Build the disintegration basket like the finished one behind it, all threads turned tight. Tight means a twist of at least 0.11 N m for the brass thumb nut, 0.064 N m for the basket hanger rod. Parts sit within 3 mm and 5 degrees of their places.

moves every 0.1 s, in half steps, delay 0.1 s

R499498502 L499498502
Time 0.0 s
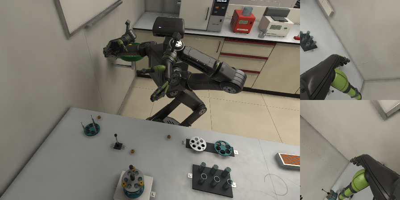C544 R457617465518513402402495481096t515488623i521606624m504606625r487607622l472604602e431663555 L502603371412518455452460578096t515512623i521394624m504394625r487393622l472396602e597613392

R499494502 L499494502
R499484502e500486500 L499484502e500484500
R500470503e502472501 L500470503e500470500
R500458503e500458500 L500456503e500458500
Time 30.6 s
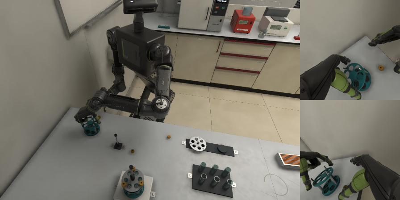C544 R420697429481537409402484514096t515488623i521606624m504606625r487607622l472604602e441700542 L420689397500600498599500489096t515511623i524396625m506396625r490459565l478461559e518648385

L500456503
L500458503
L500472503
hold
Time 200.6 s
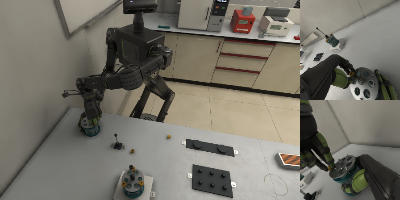C544 R420702395543537418415485449072t515510625i521603625m504590626r487593622l473593608e424698523 L429687390500600500458500591008t517465624i525441626m505442625r490457556l478458551e486610392

L502498501500506500500
L502498501500508500500
L502498501500508500500t498479491
L502498501500506500500
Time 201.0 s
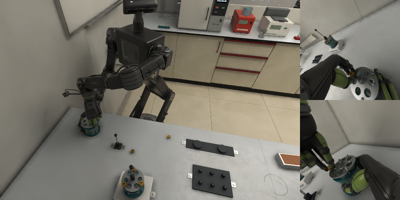C544 R419702395543537418415485449072t515510625i521603625m504590626r487593622l473593608e424698523 L429687390500600500462500593008t517465624i525441626m505442625r490457556l478458551e486610392

L502498501499506502500
L500498503499508502500
L500498503502508501500t498478491i497512495
L500498500502506501500
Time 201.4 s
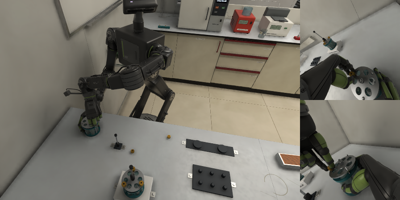C544 R419702395543537418415485449072t515510625i521603625m504590626r487593622l473593608e424698523 L429687390500600500467500594008t517465624i525441626m505442625r490457556l478458551e487610391

L500498500500506500500e503492500
L502498501500508500500
L500498503500510500500
L502498501500514500500
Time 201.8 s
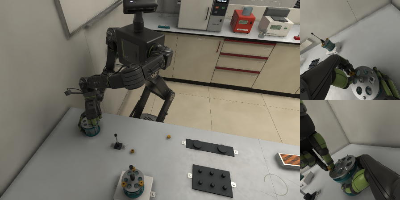C544 R419702395543537418415485449072t515510625i521603625m504590626r487593622l473593608e424697523 L429687390500600500472500596009t517465624i524441625m505442625r490457556l478458551e488609391

L502498501500516500500
L502498501500518500500t497478491m501509495
L500498503500520500500
L500498503500520500500
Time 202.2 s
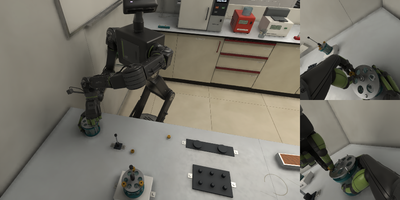C544 R419702395543537418415485449072t515510625i521603625m504590626r487593622l473593608e424697523 L429687390500600500484500599009t517465624i525441625m506442625r490457556l478458551e490608390

L499496502499520502500
R502498501500500500500 L502498501500496500500
hold
Rm499491499
